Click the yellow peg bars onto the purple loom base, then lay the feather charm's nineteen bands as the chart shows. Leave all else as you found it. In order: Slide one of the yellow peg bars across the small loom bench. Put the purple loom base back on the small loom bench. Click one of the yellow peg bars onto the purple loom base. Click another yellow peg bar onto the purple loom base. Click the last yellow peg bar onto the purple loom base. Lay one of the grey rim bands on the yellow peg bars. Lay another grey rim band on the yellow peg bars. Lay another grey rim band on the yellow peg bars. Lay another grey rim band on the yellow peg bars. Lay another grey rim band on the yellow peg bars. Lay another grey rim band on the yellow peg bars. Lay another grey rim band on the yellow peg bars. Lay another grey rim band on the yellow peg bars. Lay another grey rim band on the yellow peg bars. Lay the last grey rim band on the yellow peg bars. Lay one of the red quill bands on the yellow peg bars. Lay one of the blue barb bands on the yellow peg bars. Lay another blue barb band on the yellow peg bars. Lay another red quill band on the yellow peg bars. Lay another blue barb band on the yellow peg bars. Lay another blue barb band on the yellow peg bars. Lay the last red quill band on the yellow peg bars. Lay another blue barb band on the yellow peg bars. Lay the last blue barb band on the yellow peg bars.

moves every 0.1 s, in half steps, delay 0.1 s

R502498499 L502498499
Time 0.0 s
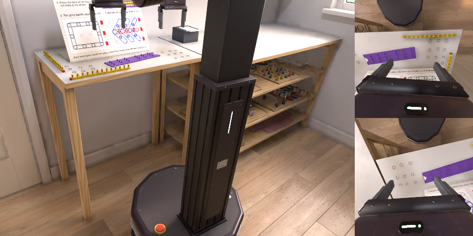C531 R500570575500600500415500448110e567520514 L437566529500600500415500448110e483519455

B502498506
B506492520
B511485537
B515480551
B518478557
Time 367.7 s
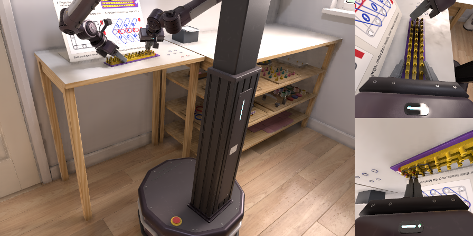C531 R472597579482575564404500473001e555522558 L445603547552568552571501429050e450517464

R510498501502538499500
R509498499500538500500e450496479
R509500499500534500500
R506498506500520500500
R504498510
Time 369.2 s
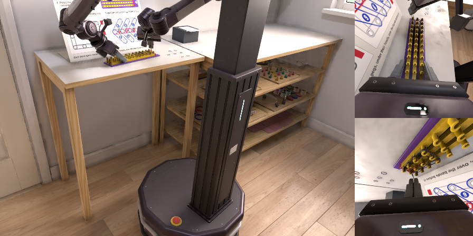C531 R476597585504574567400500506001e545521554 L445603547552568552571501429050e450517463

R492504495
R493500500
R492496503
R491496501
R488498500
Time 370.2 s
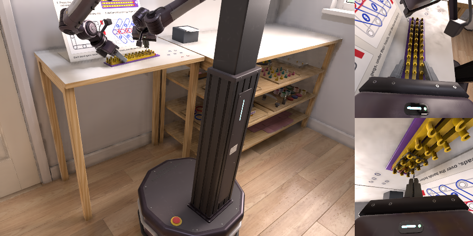C531 R470597585504574567400500506001e541520552 L445603547552568552571501429050e450517463

R512508500
R520502497
R514500500
R506500501
hold
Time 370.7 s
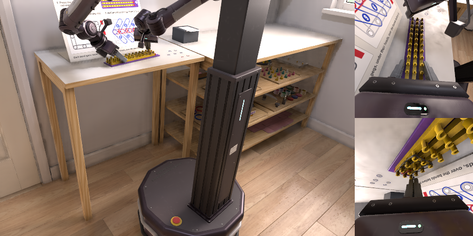C531 R472599585504574567400500506001e543521552 L445603547552568552571501429050e450517463

hold
hold
hold
hold
hold
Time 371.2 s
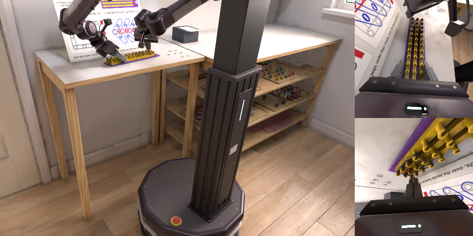C531 R472599585504574567400500506001e543521552 L445603547552568552571501429050e450517463

hold
hold
hold
hold
hold
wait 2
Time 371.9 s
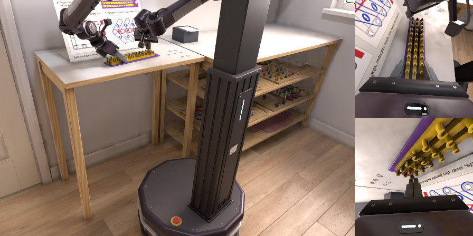C531 R472599585504574567400500506001e543521552 L445603547552568552571501429050e450517463

hold
hold
hold
hold
hold
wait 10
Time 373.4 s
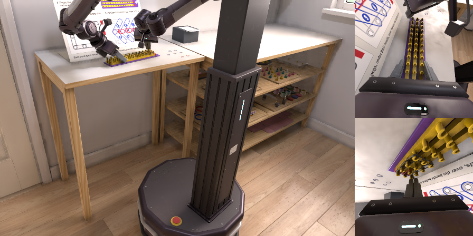C531 R472599585504574567400500506001e543521552 L445603547552568552571501429050e450517463

hold
hold
hold
hold
hold
hold
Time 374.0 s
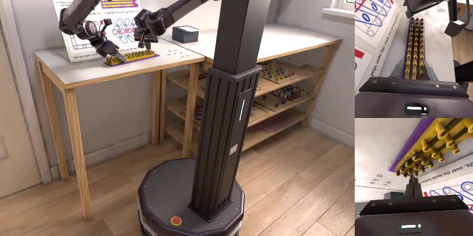C531 R472599585504574567400500506001e543521552 L445603547552568552571501429050e450517463

hold
hold
hold
hold
hold
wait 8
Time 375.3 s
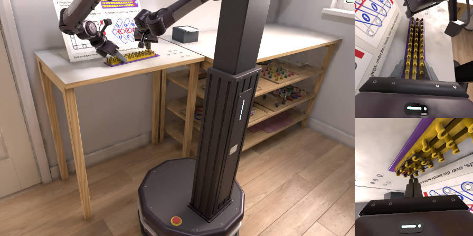C531 R472599585504574567400500506001e543521552 L445603547552568552571501429050e450517463

hold
hold
hold
hold
hold
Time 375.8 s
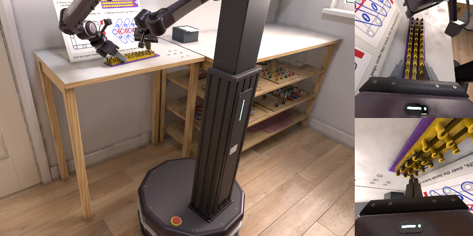C531 R472599585504574567400500506001e543521552 L445603547552568552571501429050e450517463

hold
hold
hold
hold
hold
hold
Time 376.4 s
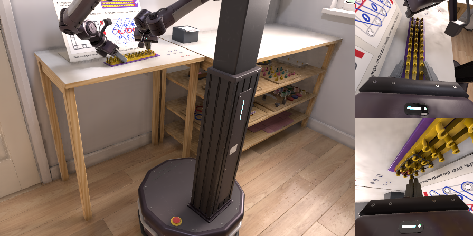C531 R472599585504574567400500506001e543521552 L445603547552568552571501429050e450517463

hold
R500494500
R500484500
R501472502
R500466500500498500500
R501472497500488500500e514496531
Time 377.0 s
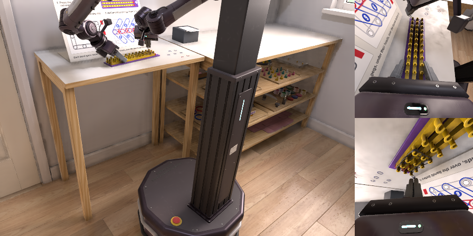C531 R472594585504574567400500506001e543520555 L445603547552568552571501429050e450517463

R501484494499478498500
R503494493500470500500
R503498489500466500500
R503500489500464500500
R500498488500464500500
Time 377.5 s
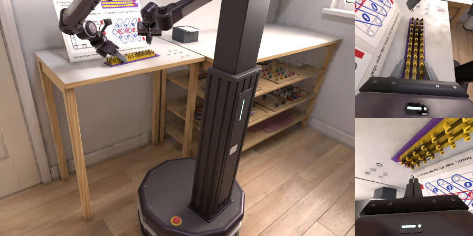C531 R473591583487575565402500481001e556521562 L445603547552568552571501429050e450517463

R502498487500464500500
R502498487501464502500
R503500489500464500500
R502500487500464500500
R502500487500464500500e543484528
